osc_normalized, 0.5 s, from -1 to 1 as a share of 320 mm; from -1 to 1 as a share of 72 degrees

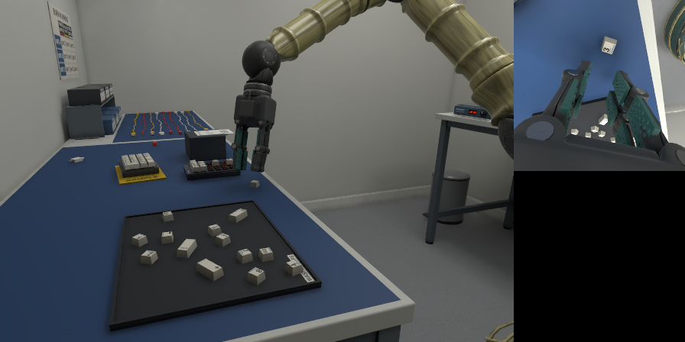R 692 -232 925, 13 30 -95, -92 39 0, 32. Camera 652 521 1129, 3 -96 -28, -100 -3 -1

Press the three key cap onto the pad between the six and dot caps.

[0.012, 0.023, -0.018, -0.213, 0.091, 0.000, 0.44]
